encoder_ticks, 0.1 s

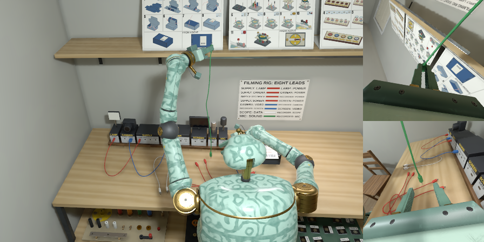R joints 87 25 -65 84 134 -69 149, 582 37 149, -7 89 -46, 100 7 0, 50. L joints 140 15 -32 49 103 -80 45, 598 109 730, 67 -74 5, 68 59 -42, 10. Torso joints 186. Base. Camera -747 218 1262, 82 2 -57, 0 -100 -4
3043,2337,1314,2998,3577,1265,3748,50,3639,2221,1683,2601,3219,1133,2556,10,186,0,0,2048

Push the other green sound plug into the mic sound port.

3063,2362,1251,3119,3377,1432,3907,50,3639,2221,1683,2601,3219,1134,2557,0,186,0,0,2048
